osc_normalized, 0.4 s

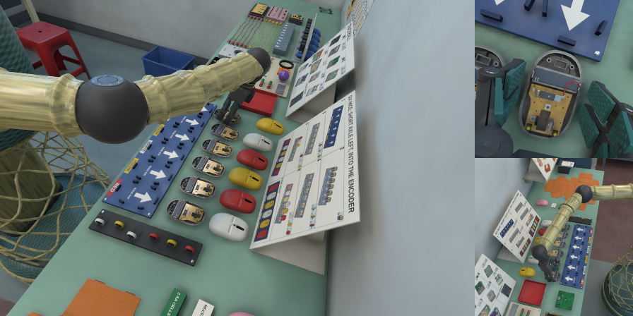R 687 339 25, -32 1 -95, 2 100 0, 73. Camera 837 -395 632, -7 66 -75, 96 25 13

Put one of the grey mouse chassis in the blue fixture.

[0.002, -0.001, -0.002, 0.000, 0.000, 0.000, 0.03]
